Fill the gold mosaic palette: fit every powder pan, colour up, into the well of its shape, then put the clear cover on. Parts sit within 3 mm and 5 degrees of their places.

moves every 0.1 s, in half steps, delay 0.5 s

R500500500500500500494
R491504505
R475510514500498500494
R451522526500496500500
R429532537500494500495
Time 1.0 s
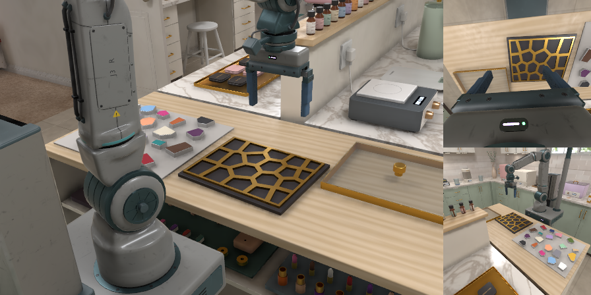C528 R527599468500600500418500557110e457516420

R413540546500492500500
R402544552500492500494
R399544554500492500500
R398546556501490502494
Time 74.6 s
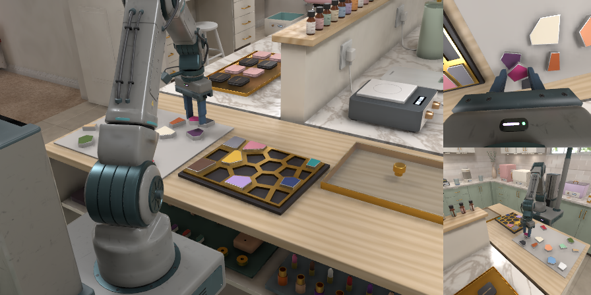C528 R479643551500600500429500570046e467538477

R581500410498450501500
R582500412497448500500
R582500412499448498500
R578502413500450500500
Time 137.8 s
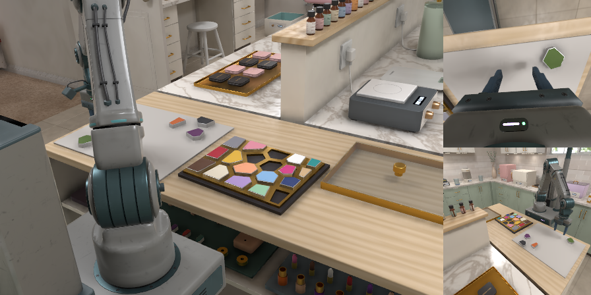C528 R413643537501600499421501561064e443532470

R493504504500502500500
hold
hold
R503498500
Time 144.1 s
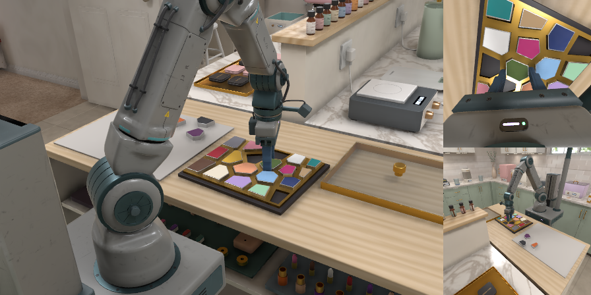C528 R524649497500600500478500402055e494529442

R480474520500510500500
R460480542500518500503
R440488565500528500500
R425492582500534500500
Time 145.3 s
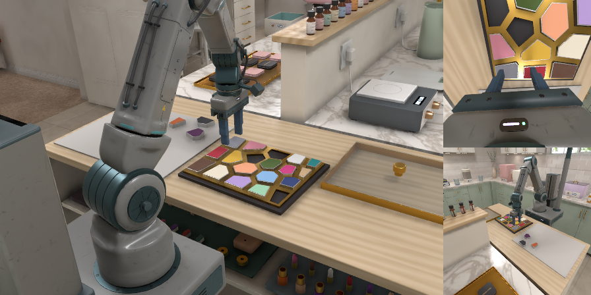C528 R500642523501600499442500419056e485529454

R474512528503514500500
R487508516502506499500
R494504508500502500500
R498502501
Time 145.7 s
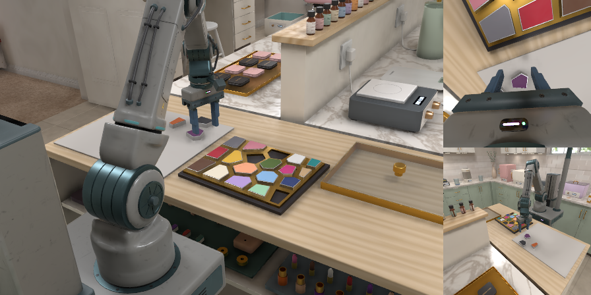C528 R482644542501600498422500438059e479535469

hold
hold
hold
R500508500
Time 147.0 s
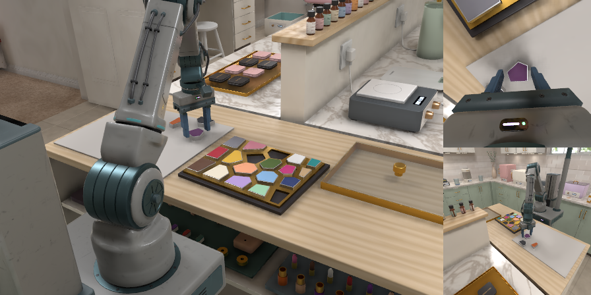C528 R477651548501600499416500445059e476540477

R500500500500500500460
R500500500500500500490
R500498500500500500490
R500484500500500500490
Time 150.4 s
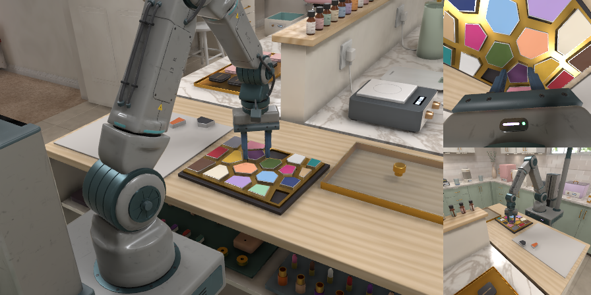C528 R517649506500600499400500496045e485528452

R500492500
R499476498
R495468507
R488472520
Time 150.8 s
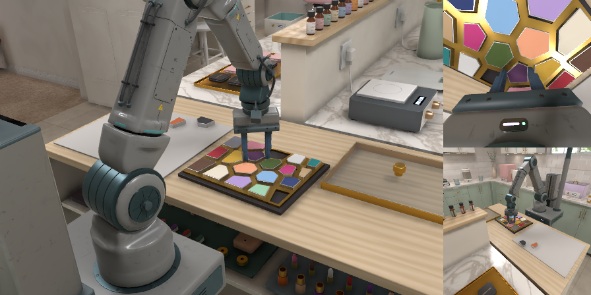C528 R517650506500600499400500496045e485529453

R477482544500498500505
R464488565500496500500
R455492583500496500500
R449496591500496500503
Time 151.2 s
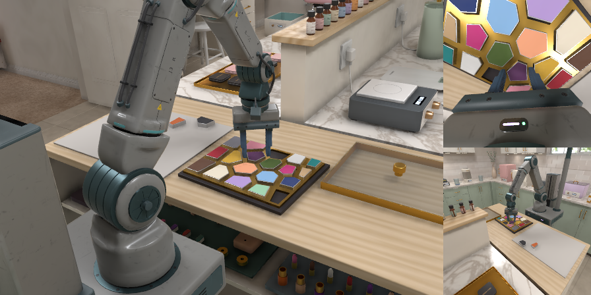C528 R517646506500600499400500496049e484528452

R447498595500496500505
R447500595500496500500
R447500595501496502503
R447500595503494500500
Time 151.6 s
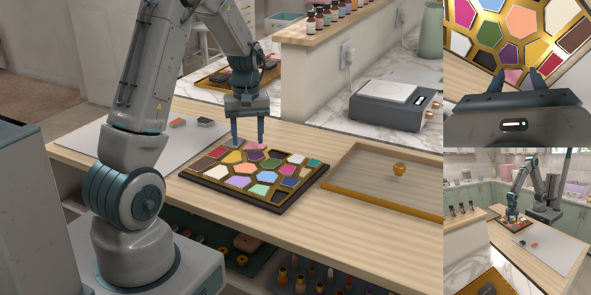C528 R511643517500600499400500494054e482528454

R449502594
R449506591500496500500
R455512580500496500505
R464516565
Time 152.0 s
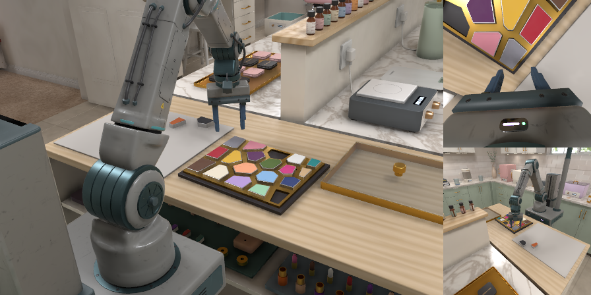C528 R500642538500600498400500491062e480534466

R474516546503498500500
R483514530
R493508516
hold
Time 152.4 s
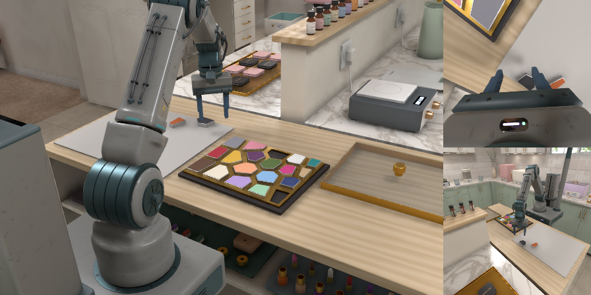C528 R487644561500600498401500487067e477546483

R500500500
hold
R500500500
hold
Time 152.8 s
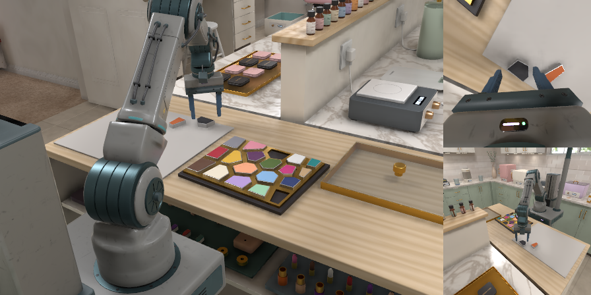C528 R483647568500600499401500486067e475551488

hold
R499508498
R499518498
R500520500
R500516500
R500510500
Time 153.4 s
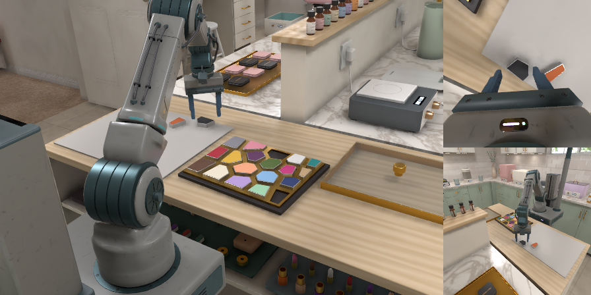C528 R483647568500600500401500486067e475551489

R500506500500500500460
R500502500500500500460
R500500500500500500460
R500500500500500500490
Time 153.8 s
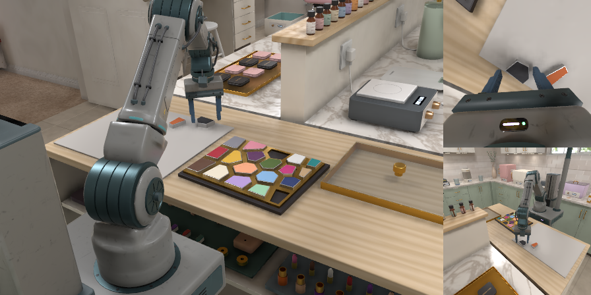C528 R483650568500600500401500486067e476552489

R500496500500500500490
R500484500500500500490
R502470499
R511466485
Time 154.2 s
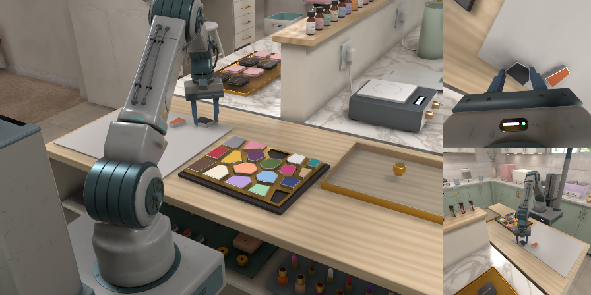C528 R483651568500600500401500486052e476553490

R525470471500498500500
R544478450
R561488430
R572494418498498501500
R575496412498496501500
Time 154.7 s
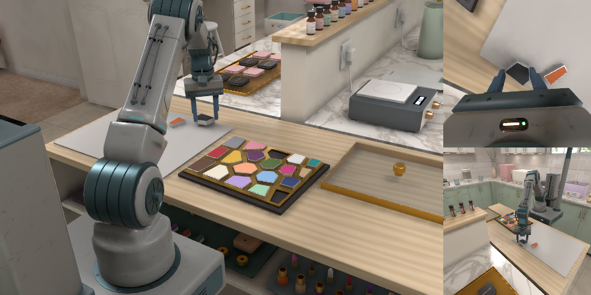C528 R483648568500600500401500486052e475552489

R577498411
R578498410499498498500
R578500410499498498500
R577500411500498500500
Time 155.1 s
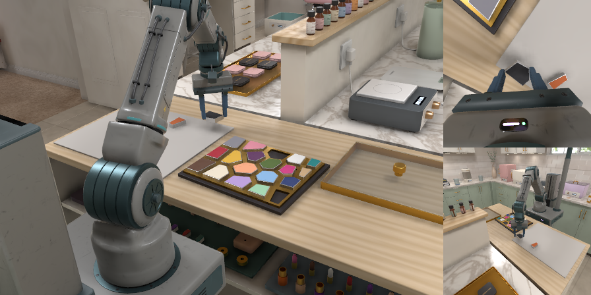C528 R492643558500600500401500485052e479544480

R574502414500498500500
R570504419500498500500e528488453
R559506431500498500500
R548508446
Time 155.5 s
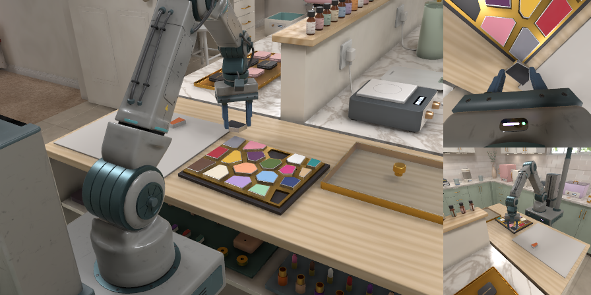C528 R509643538500600500401500483052e485537468

R531508466
R517506480
R507504489
hold
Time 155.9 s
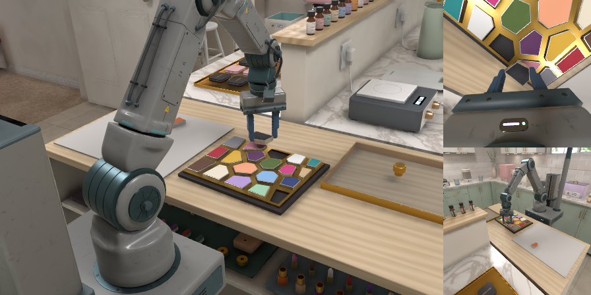C528 R524643519500600500402500482052e490533457

hold
hold
R501506502500498500500
R501514502
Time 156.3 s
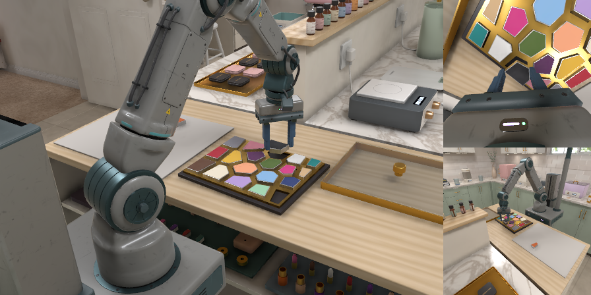C528 R532645510500600500402500481052e493532452

R500516500
R500514500
R500512500
R500512500
hold
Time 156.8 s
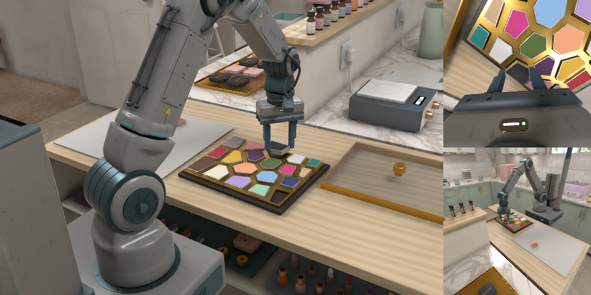C528 R532646510500600500402500480052e494533453

hold
R500500500500500500510
R500500500500500500504
R500498500
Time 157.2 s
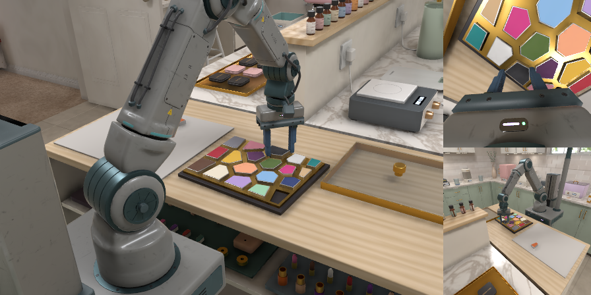C528 R532649510500600500402500480052e495534454

R500486500
R498472501
R485468510500496500500
R468474524500492500500
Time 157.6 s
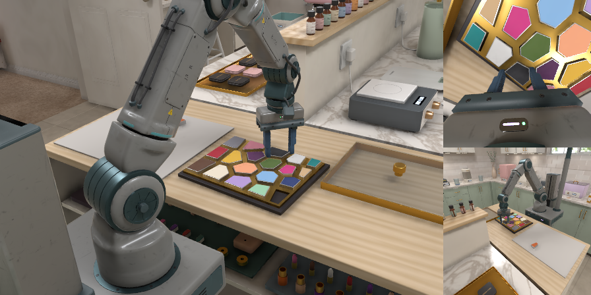C528 R532650510500600500402500480062e495534454

R445484544500488500503
R427490559500484500500
R415494570500480500500
R409496575500480500500
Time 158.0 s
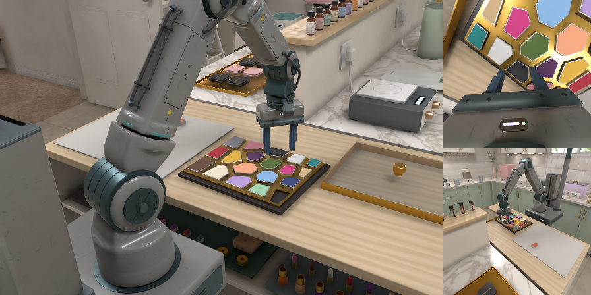C528 R532647510500600500402500480056e494533453

R405500576500480500500
R403500577500478500500
R405500576500478500500
R407500576500478500503
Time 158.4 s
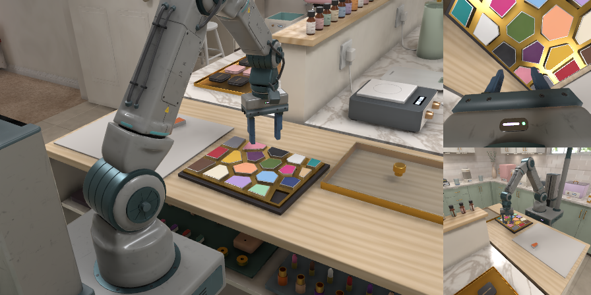C528 R521643519500600500404500472059e489532456

R406500578500478500500
R405500576500480500500
R409504572500480500500
R415508570500480500500
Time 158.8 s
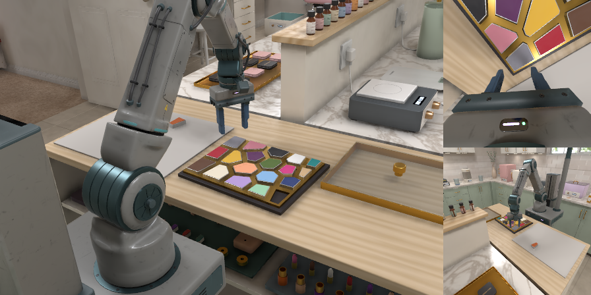C528 R501642536500600499410500457059e484534465

R427514559500484500500
R444516545503488500500
R464514528503492500500
R479512518500494500500
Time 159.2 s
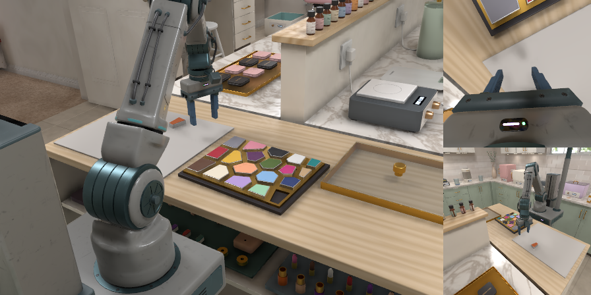C528 R480642553500600499418500443062e478541477

R489508509
hold
hold
hold
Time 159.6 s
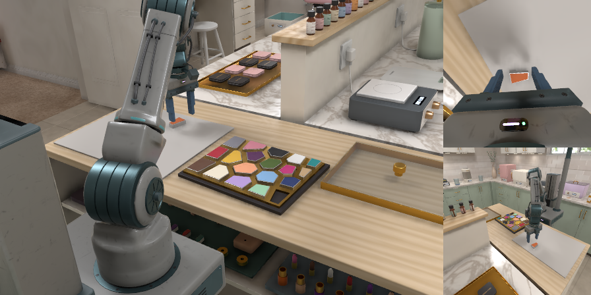C528 R464645566501600499426500433062e472549487

hold
hold
R500508500
R500518500
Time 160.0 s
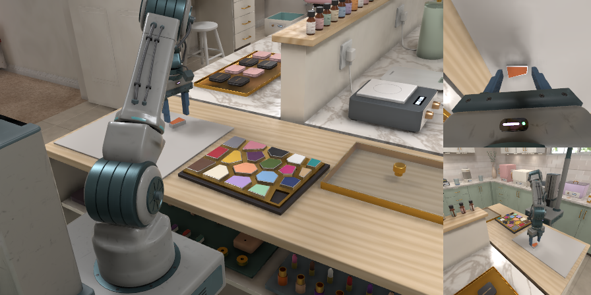C528 R461647569501600499428500431062e470551490

R500520500
R500516500
R500510500
R500506500500500500460
R500502500501500502460
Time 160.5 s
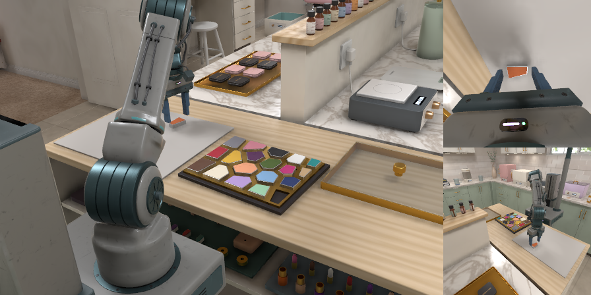C528 R461648569501600499428500431062e471552490

R500500500501500502460
R500498500500500500490
R500496500500500500490
R500484500500500500490
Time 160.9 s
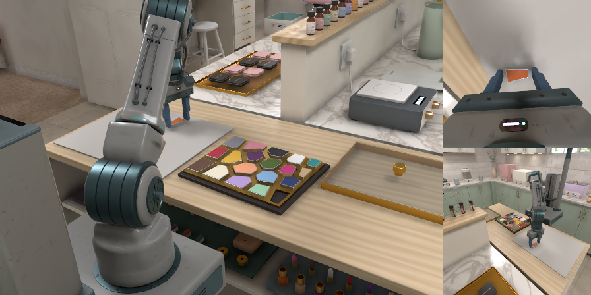C528 R461651569501600499428500431062e471553491

R502470496
R511466482
R523470465500498500500
R539476438500496500500
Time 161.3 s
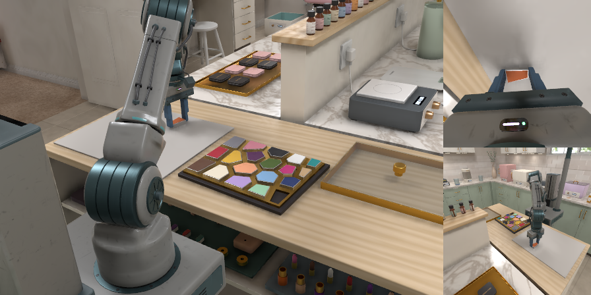C528 R461651569501600499428500431049e471553491

R554484415500494500500
R562492400500494500500
R567496393497494500500
R567498390497492500500
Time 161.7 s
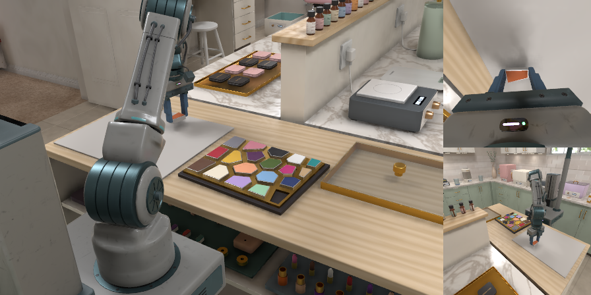C528 R462646567501600499428500431049e471550489

R570500391500492500500
R570500391500494500500
R570500391497494500500
R568500392497492500500
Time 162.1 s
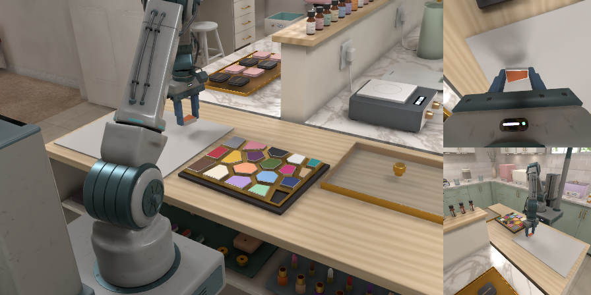C528 R475643547500600500431500428049e477536471

R567500390500492500500
R570500391500494500500
R570500391499494498500
R570500391497494500500
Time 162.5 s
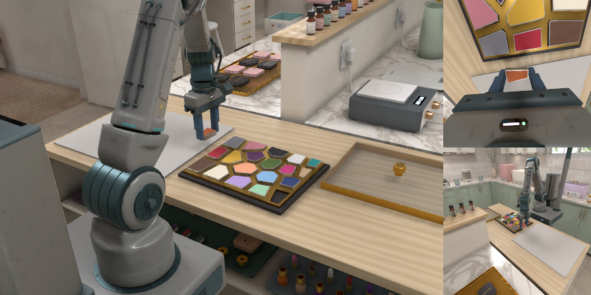C528 R488643526500600500434500425049e479529457

R568500392498494501500
R567502393500492500500
R563504399499492498500
R552506416
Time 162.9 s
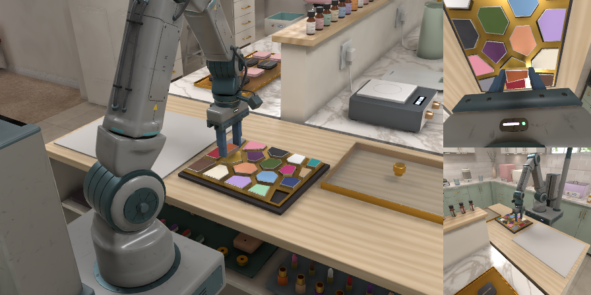C528 R504643499500600500439500421049e478522439

R542508435500496500500
R529508457
R518506474
R507504489
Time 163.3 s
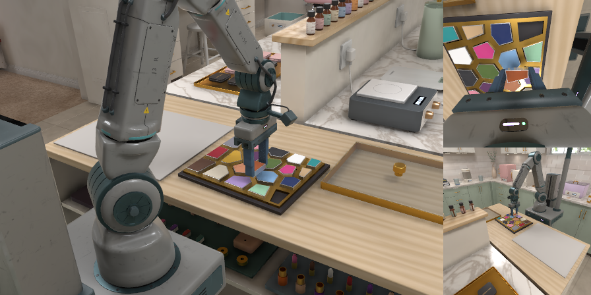C528 R517643478500600500443500418049e477520432

hold
hold
hold
R500508500
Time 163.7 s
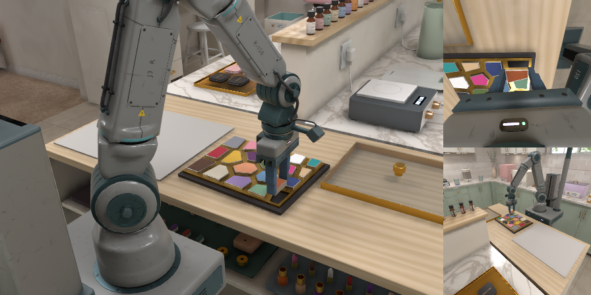C528 R527644462499600500445500416049e479520427

R500516500
R501516502
R501512502
R500512500
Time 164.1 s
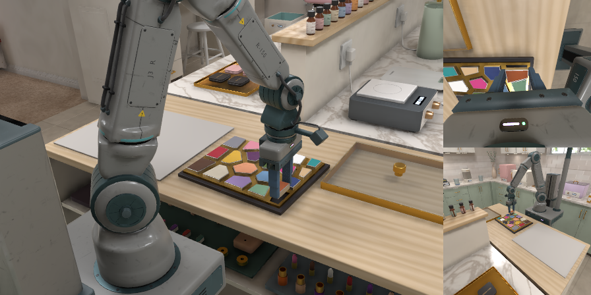C528 R527645461500600500445500416049e479520427

R500512500
R500506500
hold
hold
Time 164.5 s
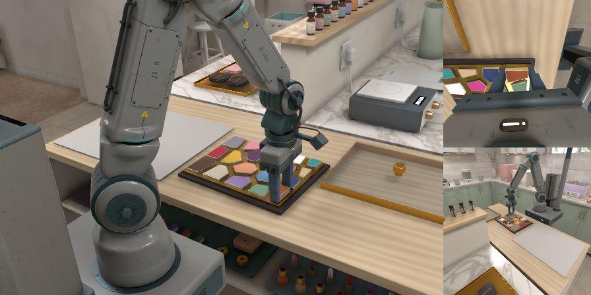C528 R527648462500600500445499416049e482521428

hold
R500500500500502500510
R500500500500502500504
R500492500500500500500
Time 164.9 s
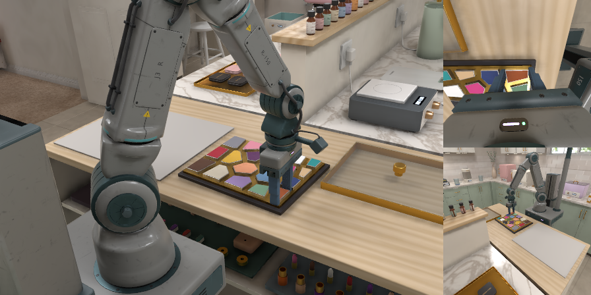C528 R527650461500600500445499416049e484522428

R500476500
R508464503500504500500
R524458506500512500500
R549464511500522500500
R574476516500534500500
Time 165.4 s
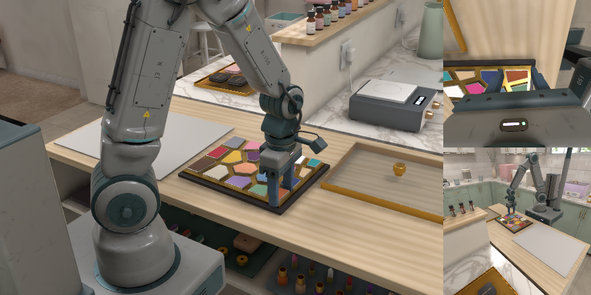C528 R527650461500600500445500417053e483522428

R593486523500542500500
R603492525500548500500
R607496527500550500500
R610500527500552500500
